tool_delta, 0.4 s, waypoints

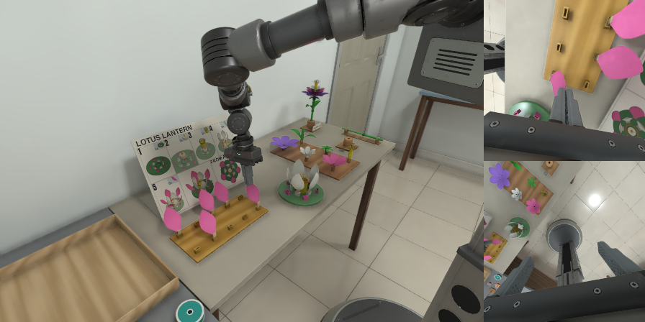R 594 9 928, 0 100 0, 99 0 16, 110. L 24 520 794, 14 98 -14, -71 20 68, 1. Base. Camera 623, 0 49 87, 100 0 0

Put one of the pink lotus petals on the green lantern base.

R500500500 L476495453500500501499 B500500500
